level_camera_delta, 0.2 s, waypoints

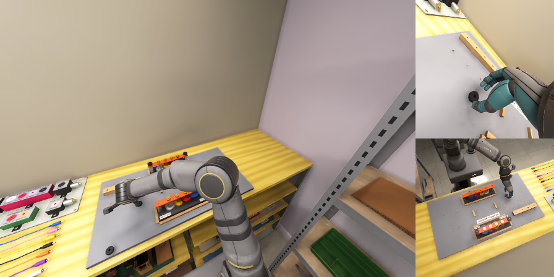R -313 571 365, 0 100 1, -44 0 90, 36, tips 12 16 105, 20 64 105, 5 64 106. Base. Camera 624, 0 55 83, 100 0 0

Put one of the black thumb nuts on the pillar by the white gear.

R500521500500500500501t500500500i500500500m500500500
